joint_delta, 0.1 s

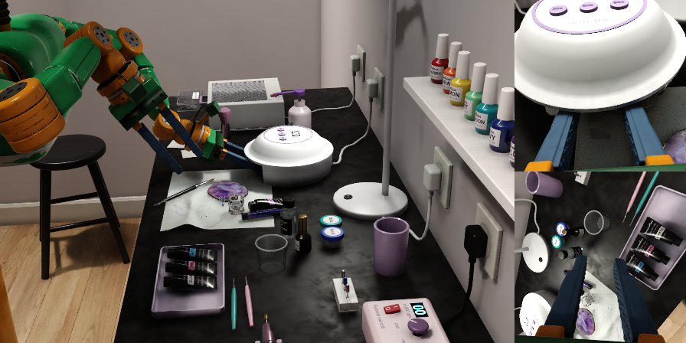R joints 101 63 -78 144 -102 91 152, 359 -164 971, 55 4 -84, -79 -29 -53, 30. L joints 65 54 -119 96 -28 -48 -53, 491 244 772, 88 -1 -47, 0 -100 0, 39. Torso joints 741. Camera 441 -1157 1391, 3 91 -41, 100 -5 -4

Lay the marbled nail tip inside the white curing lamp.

L497497501493498502503499
